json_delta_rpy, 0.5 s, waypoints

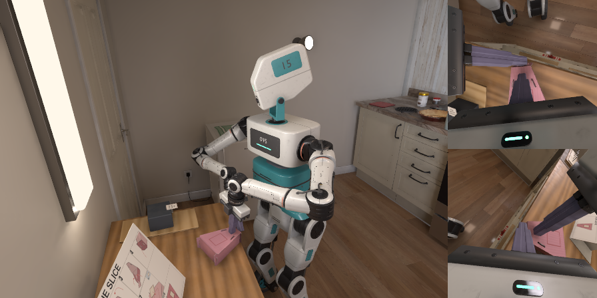R 366 100 57, 26 68 -68, 92 4 39, 0. L 411 103 72, 1 -22 -98, -5 98 -22, 0. Base. Camera 934 922 846, -49 -79 -38, -84 55 -6

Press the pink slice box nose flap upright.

{"right": {"position": {"x": -4.3, "y": -0.3, "z": -0.9}, "rotation": {"roll": -0.1, "pitch": -0.1, "yaw": 0.4}}, "left": {"position": {"x": -0.5, "y": 0.0, "z": -2.9}, "rotation": {"roll": 0.0, "pitch": 0.3, "yaw": 0.0}}}
